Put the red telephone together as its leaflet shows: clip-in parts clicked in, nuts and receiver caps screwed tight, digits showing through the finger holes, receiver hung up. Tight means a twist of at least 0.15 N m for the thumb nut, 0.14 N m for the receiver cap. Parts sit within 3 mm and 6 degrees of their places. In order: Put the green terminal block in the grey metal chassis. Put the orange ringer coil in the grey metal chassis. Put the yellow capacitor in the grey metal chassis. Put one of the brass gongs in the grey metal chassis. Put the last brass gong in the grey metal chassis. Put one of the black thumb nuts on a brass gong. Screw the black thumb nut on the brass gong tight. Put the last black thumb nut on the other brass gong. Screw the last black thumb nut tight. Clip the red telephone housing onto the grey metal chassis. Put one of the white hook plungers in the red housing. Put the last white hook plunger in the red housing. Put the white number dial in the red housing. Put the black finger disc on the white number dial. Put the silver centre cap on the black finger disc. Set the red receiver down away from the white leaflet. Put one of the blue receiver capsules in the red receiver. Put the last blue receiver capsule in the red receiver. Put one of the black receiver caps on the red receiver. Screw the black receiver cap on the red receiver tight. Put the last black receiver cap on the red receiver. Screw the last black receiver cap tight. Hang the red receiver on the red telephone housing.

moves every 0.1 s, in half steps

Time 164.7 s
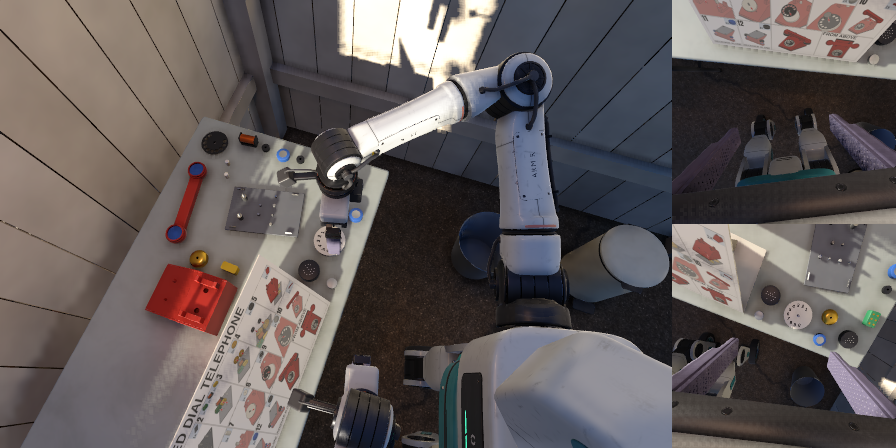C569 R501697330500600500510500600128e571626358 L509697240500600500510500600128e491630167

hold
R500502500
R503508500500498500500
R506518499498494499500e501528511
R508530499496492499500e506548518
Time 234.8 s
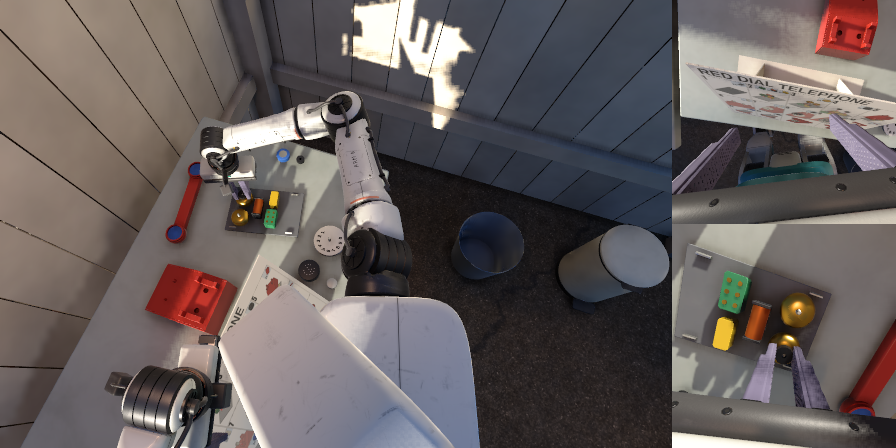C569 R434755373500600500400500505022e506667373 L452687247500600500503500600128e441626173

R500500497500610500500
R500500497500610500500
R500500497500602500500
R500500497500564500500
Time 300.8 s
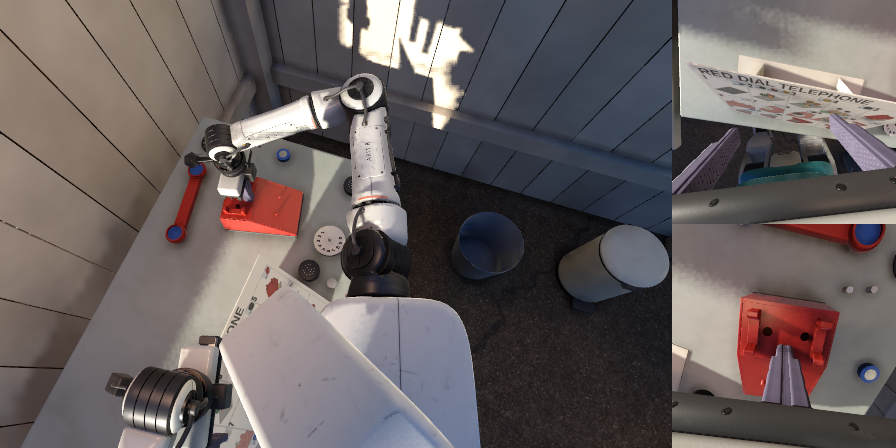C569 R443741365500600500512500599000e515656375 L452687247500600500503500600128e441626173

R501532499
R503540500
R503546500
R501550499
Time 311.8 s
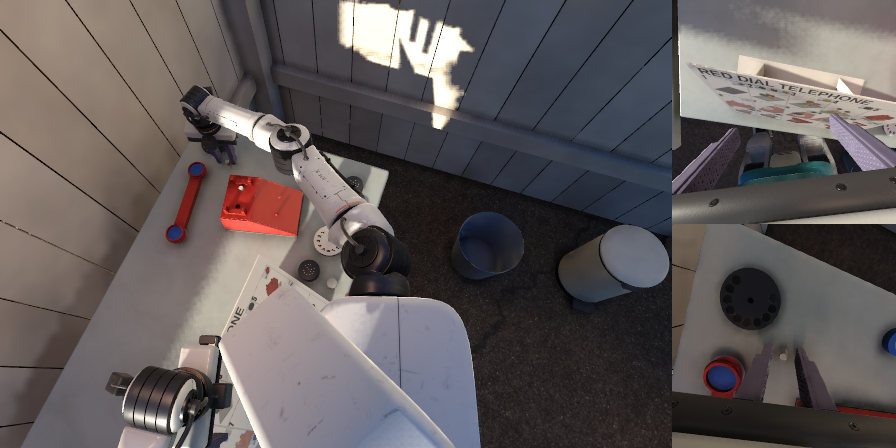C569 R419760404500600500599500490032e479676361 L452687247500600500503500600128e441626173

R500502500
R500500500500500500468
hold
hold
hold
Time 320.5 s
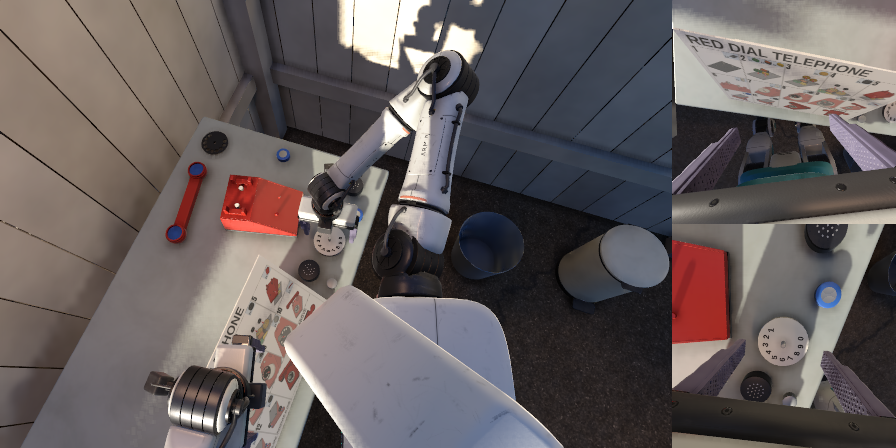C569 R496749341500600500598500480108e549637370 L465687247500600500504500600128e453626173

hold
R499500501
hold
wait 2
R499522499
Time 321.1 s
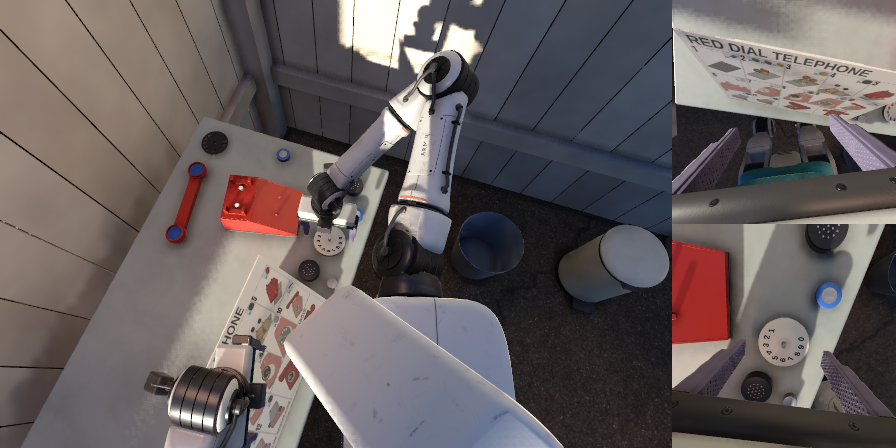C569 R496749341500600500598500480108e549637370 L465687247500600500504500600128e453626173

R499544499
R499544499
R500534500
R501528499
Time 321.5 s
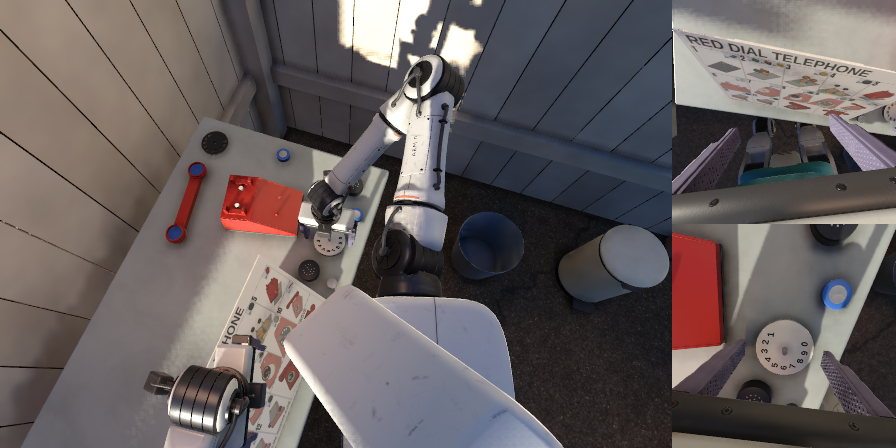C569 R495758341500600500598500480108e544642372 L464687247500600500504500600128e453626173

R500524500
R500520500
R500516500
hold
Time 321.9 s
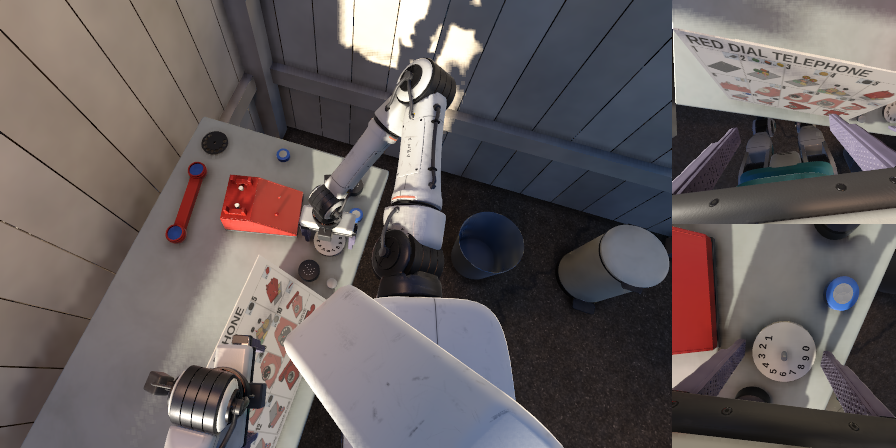C569 R495762341500600500598500480108e541645373 L465687247500600500504500600128e453626173

hold
R501500501499500499460
R500500500499500499460
R500500500500500500460
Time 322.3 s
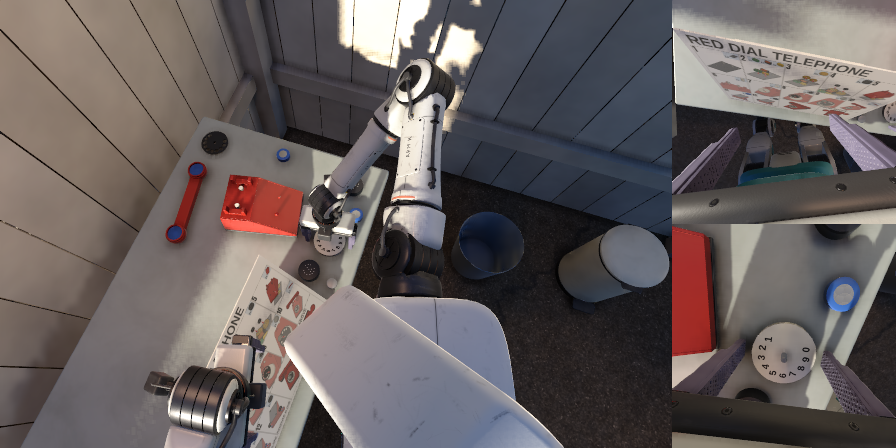C569 R495763341500600500598500480108e541645373 L465687247500600500504500600128e453626173

hold
R500500500500500500460
R500500500500500500460
R500500500500500500490
R500500500500500500490
R500500500500500500490
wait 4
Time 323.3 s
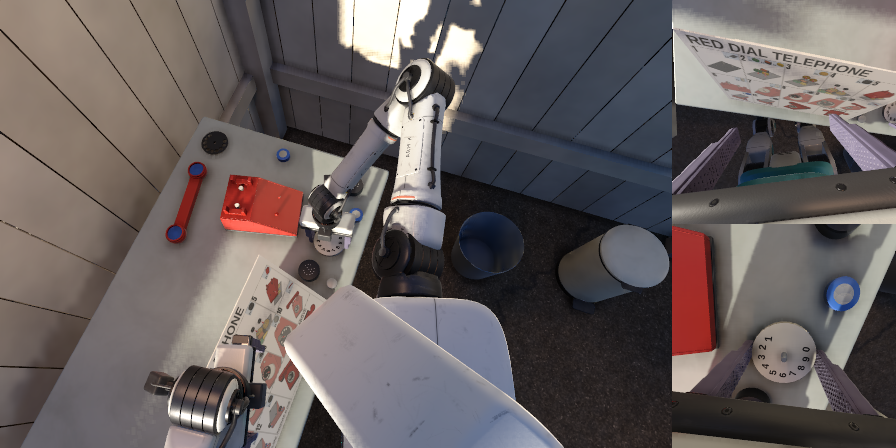C569 R495763341500600500598500480087e541645373 L465687247500600500504500600128e453626173

R497474503500500503500
R491448508502498507500e540470488
R473436519502498515500
R456438531503496524500
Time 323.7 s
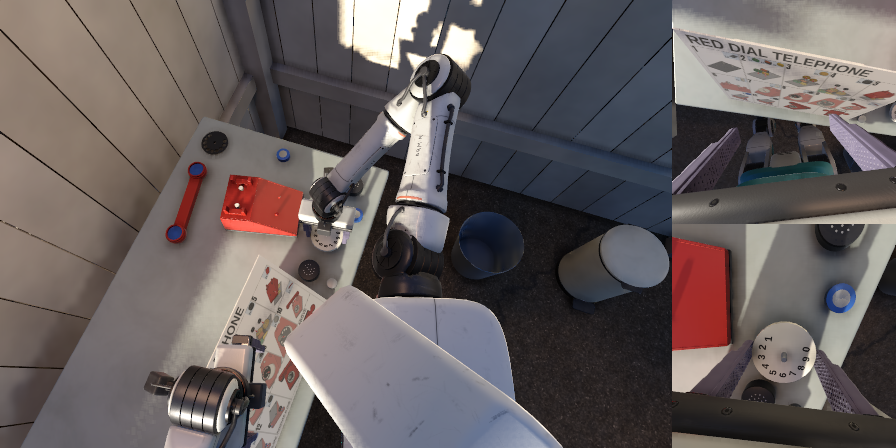C569 R493754343494600501598506481087e548639370 L465687247500600500504500600128e453626173

R446446540503496530500
R442456544505496531500
R440464546505496531500
R437468546506496532500
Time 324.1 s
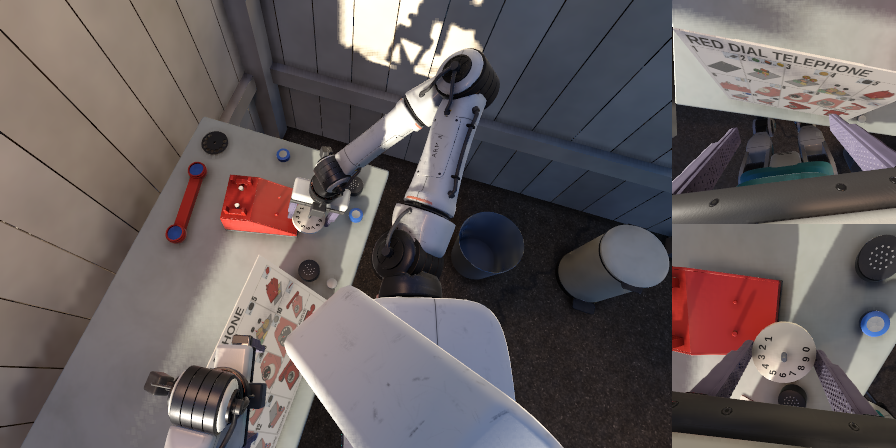C569 R480744352472596503595528485087e557633366 L465687247500600500504500600128e453626173

R430478548506496532500
R427490545504496528500
R439512532504498520500
R458530516503500511500
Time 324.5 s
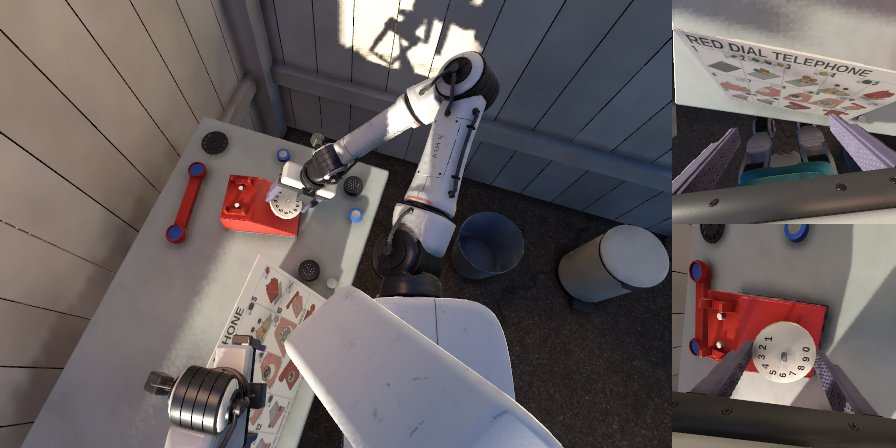C569 R466742361453588505587547489087e556636367 L465687247500600500504500600128e453626173

R478524507502500507500
R493508502
R500500500
hold
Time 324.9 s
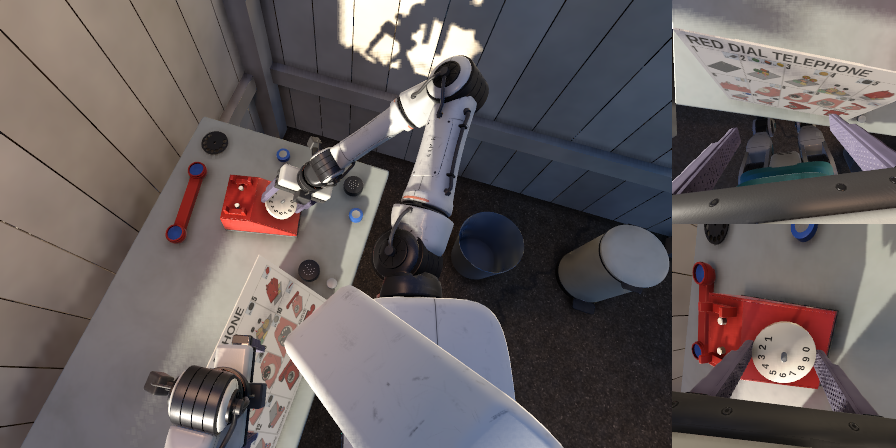C569 R463745362450587506586550489087e554640369 L465687247500600500504500600128e453626173

hold
R496506499
R493512499500498500500
R492516500
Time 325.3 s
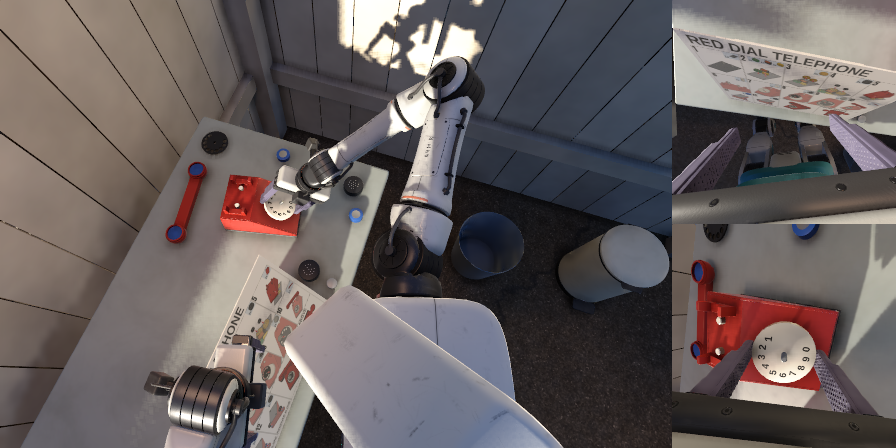C569 R462746362450587505586550489087e553641369 L465687247500600500504500600128e453626173

R492516500
R492512500
R494508500
R497504500
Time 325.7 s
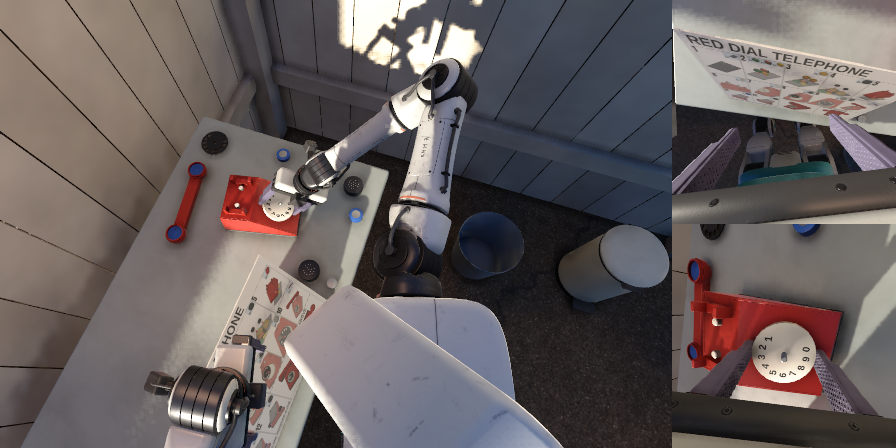C569 R460749362450587505586550490087e550643371 L465687247500600500504500600128e453626173

hold
hold
R497504500500500500515
hold
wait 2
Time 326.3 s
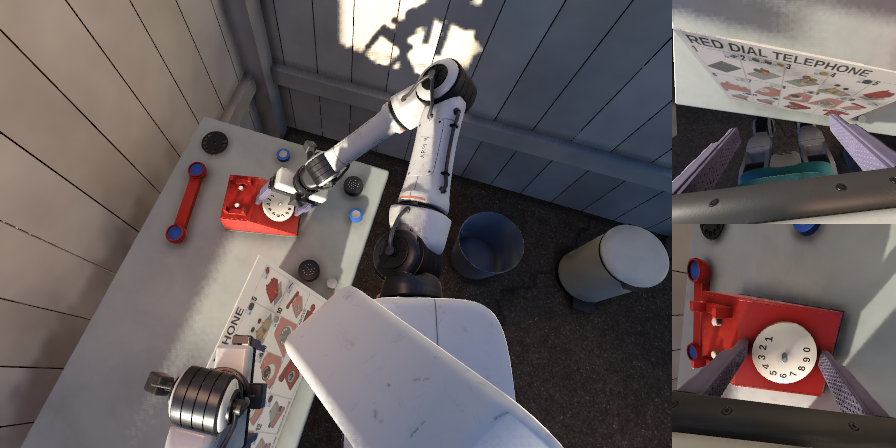C569 R460749362450587505586550490102e550643371 L465687247500600500504500600128e453626173

R500500500
hold
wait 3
R515474498
R529450504497504500500e543464479
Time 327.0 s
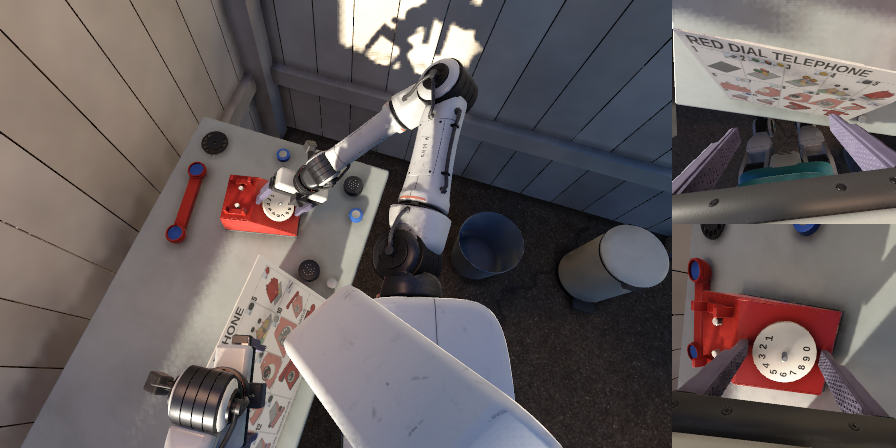C569 R461747362450587505586550490102e552641370 L464687247500600500504500600128e453626173

R522444538492520500500e541460478
R504454576485536502500
R490476598480546504500
R478490606478552504500
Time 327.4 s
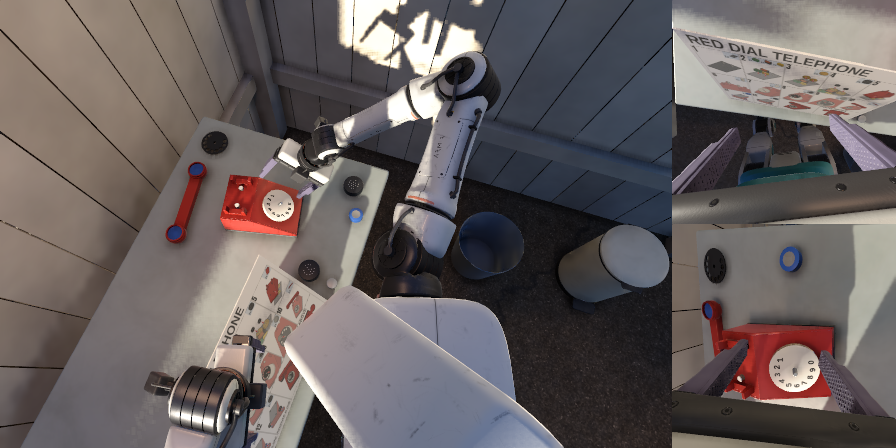C569 R463738376451587508580549465102e557635367 L465687247500600500504500600128e453626173

R468498605476556506500
R463502601475558507500
R453502595475560510500
R444504587475562510500
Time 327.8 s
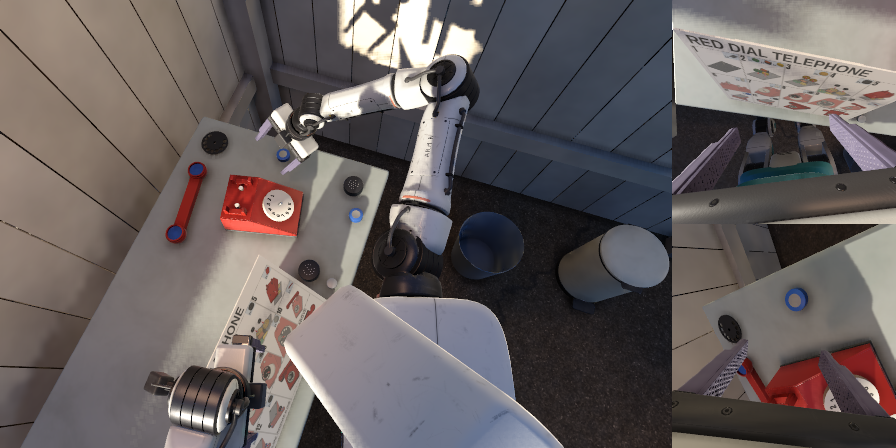C569 R455738398451586513553541426102e550641371 L465687247500600500504500600128e453626173

R433504575475562510500
R423504565477560511500
R414504554477560511500
R408504543475562513500
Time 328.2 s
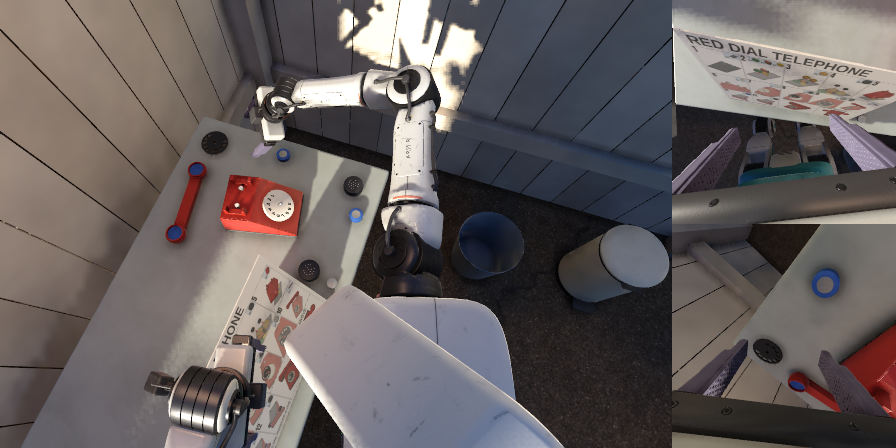C569 R438739413451586518511526404102e535652374 L465687247500600500504500600128e453626173

R399506535477560514500
R395508530480556514500
R394518529482552514500e391554481
R401528527484546512500
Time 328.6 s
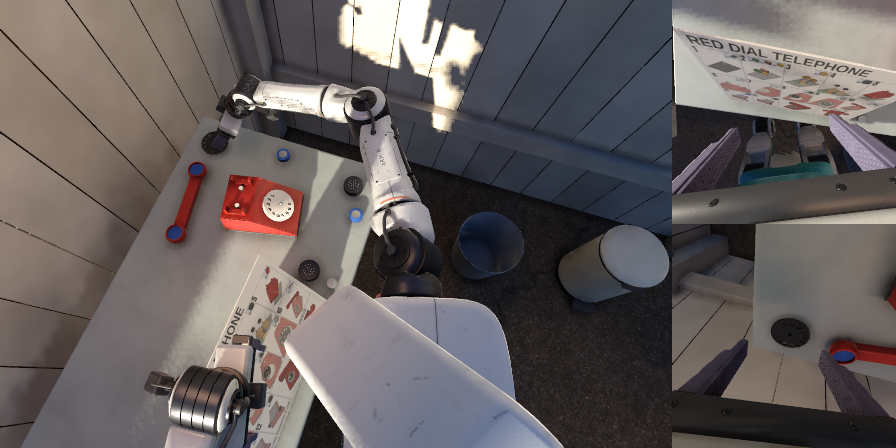C569 R416741420452585523468508406102e514664372 L465687247500600500504500600128e453626173

R429542517489534509500
R464554508495520506500
R488536505499510504500
R496512502
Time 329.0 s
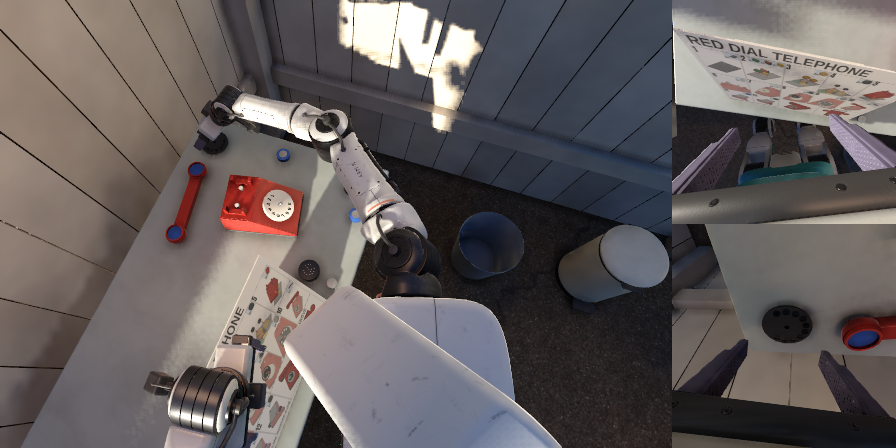C569 R406750422452584526451499413102e500672366 L464687247500600500504500600128e453626173

hold
hold
R497534500501498499500
R497564500
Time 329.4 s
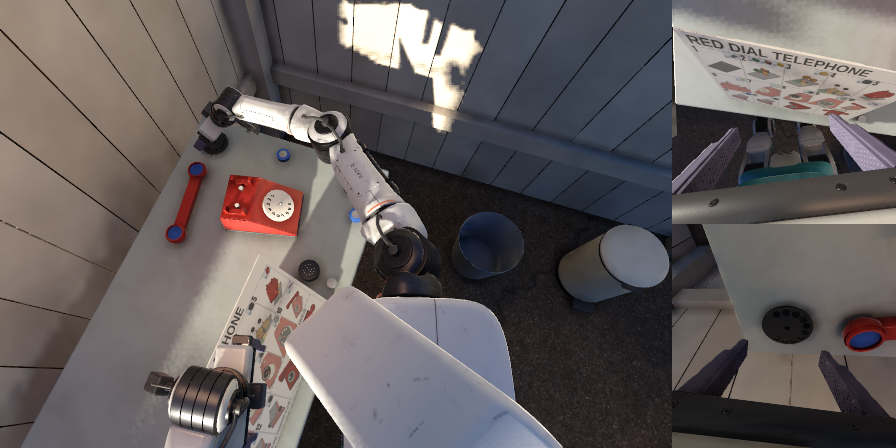C569 R406752422452584527452500412102e498674365 L465687247500600500504500600128e453626173

R497556497
R499526501
R501512501
R500510500
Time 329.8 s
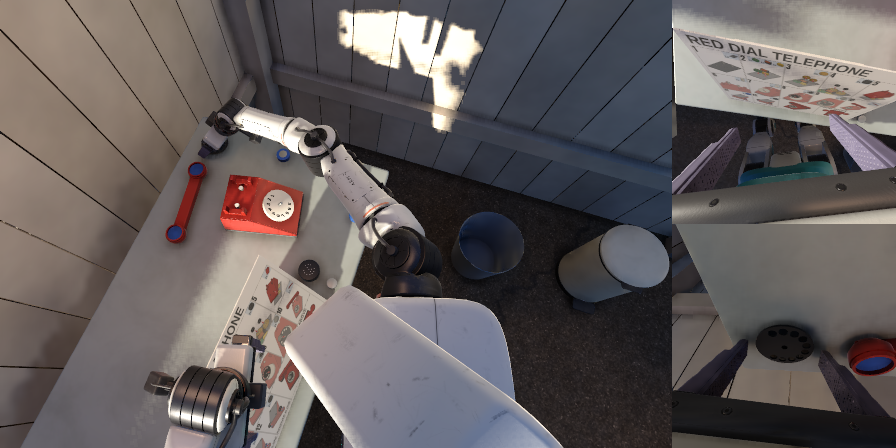C569 R406761422452584526452500412102e494678362 L465687247500600500504500600128e453626173

R500506500
hold
hold
R500500500500500500460
R500500500500500500460
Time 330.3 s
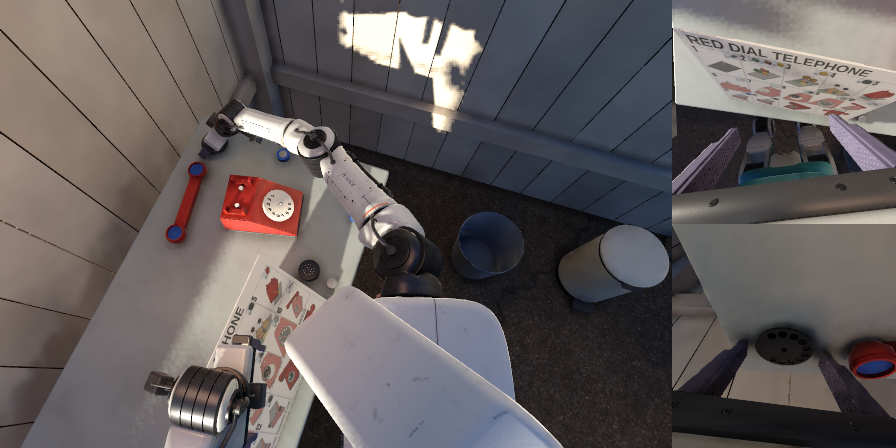C569 R406761422452584527452500412102e494679361 L465687247500600500504500600128e453626173

R500500500500500500460
hold
R500500500500500500460
R500500500500500500490
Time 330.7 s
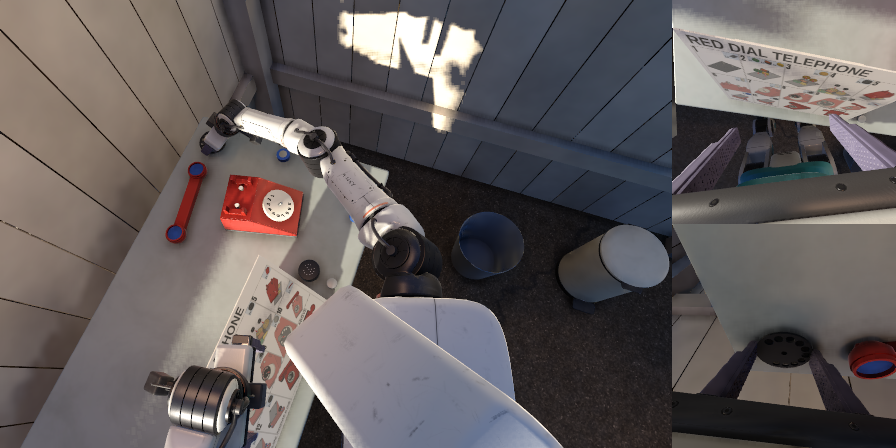C569 R406762422452584527452500412074e494679361 L465687247500600500504500600128e453626173

R500500500500500500490
R500500500500500500490
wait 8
R501500499
hold
hold
hold
R500500500500500500529
hold
hold
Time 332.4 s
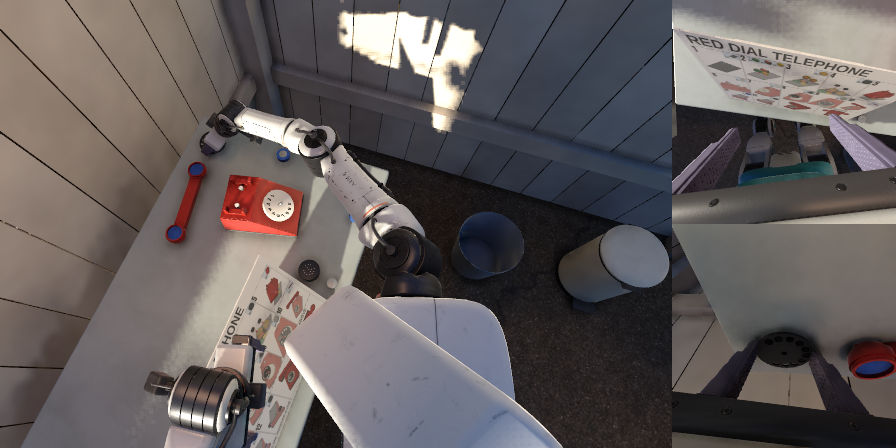C569 R406762422452584527452500412074e494679362 L465687247500600500504500600128e453626173

hold
hold
hold
R500490500
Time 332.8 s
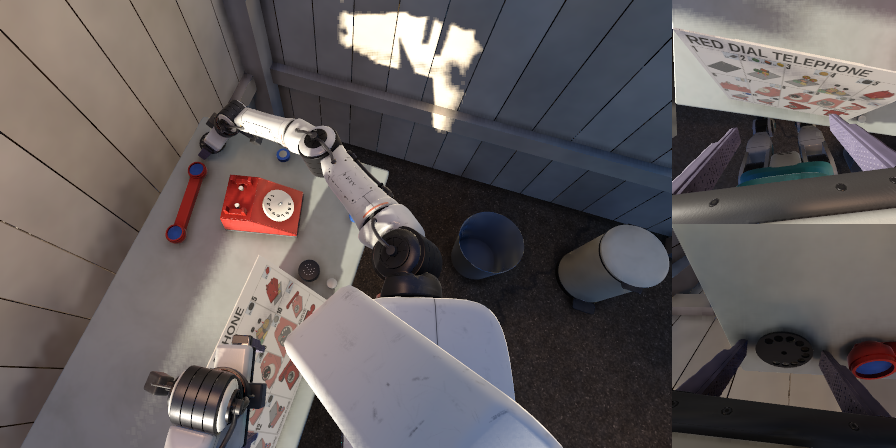C569 R406762422452584527452500412103e494679362 L465687247500600500504500600128e453626173

R500474500
R501462501
R500458500
R500468500
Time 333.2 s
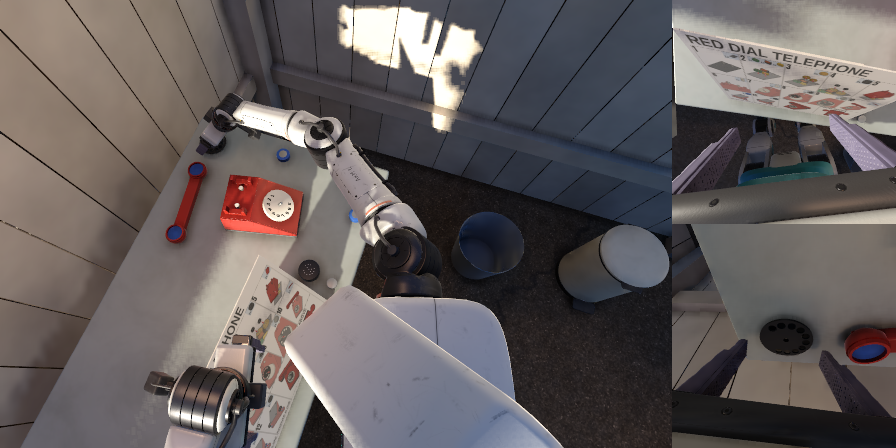C569 R406755422452584527452501412103e498674365 L465687247500600500504500600128e453626173

hold
R500498500
hold
hold
R500494500500506500500
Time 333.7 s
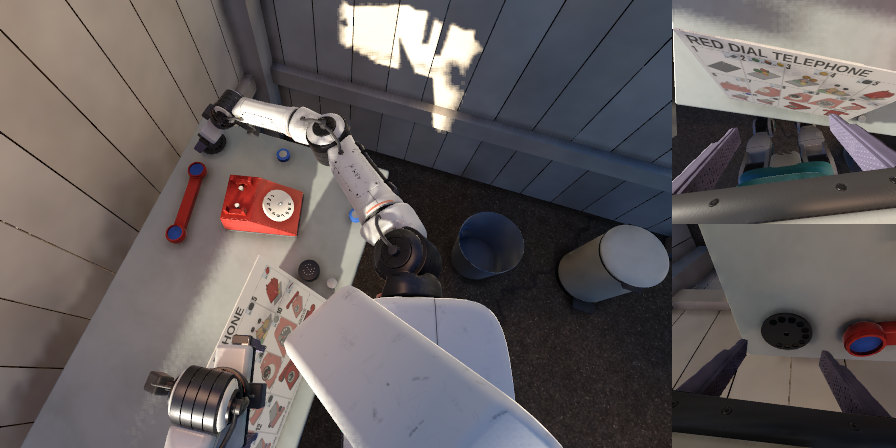C569 R406752422452584527452500412103e498673365 L465687247500600500504500600128e453626173

R501490501500514500500
R501486501500520500500
R500484503500524500500
R499484501500524500500
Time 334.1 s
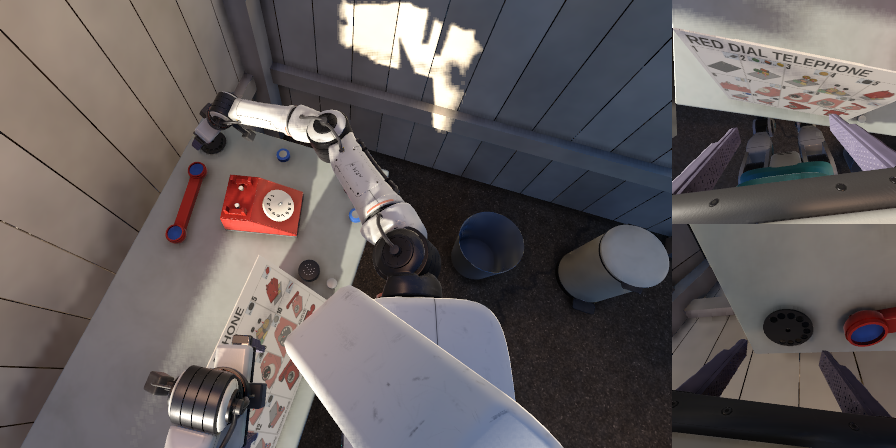C569 R406750422456584532442500418103e499671366 L465687247500600500504500600128e453626173

R500488500500524500500
R500500500499518501500
R500512500499510501500
R501514501
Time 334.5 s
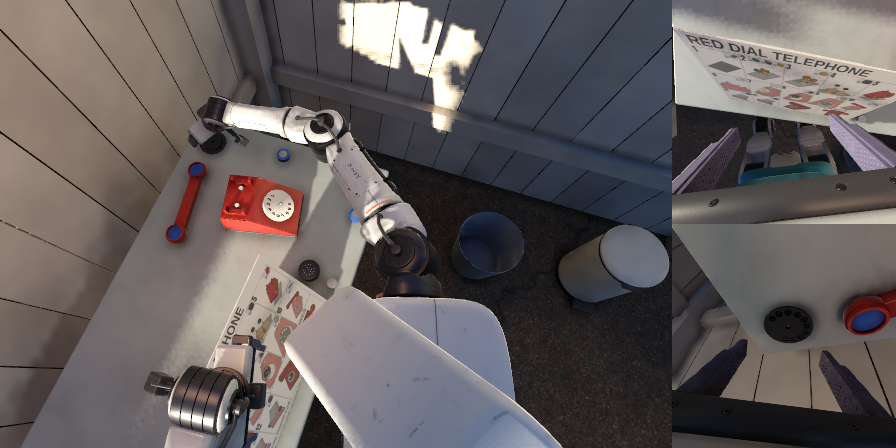C569 R406749423461584538430500429103e497671365 L465687247500600500504500600128e453626173

R501506499500502500500
hold
R500498500
R499504501
